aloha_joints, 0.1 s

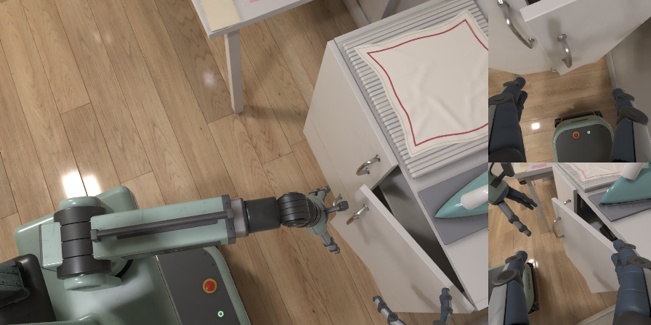R joints 22 89 152 54 -93 -2, 640 -194 857, 25 77 -58, 95 -32 -3, 126, tips 0 -75 146, 12 74 147, -12 74 147. L joints -13 87 5 0 -62 91, 565 47 774, 42 -10 -90, -22 -97 0, 126, tips 0 75 145, 12 -74 147, -12 -74 146. Torso joints 504. Camera 313 -77 2022, 9 26 -96, 92 -39 -2
[-0.235, 1.526, 0.005, -0.002, -1.082, 1.583, 1.00, 0.000, 0.075, 0.145, 0.012, -0.074, 0.147, -0.012, -0.074, 0.146, 0.381, 1.547, 0.152, 0.945, -1.616, -0.027, 1.00, 0.000, -0.075, 0.146, 0.012, 0.074, 0.147, -0.012, 0.074, 0.147, 0.504]

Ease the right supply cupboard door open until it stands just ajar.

[-0.229, 1.559, 0.006, 0.007, -1.140, 1.562, 1.00, 0.000, 0.076, 0.145, 0.012, -0.074, 0.146, -0.012, -0.074, 0.146, 0.381, 1.547, 0.151, 0.944, -1.616, -0.027, 1.00, 0.000, -0.075, 0.146, 0.012, 0.074, 0.147, -0.012, 0.074, 0.147, 0.504]
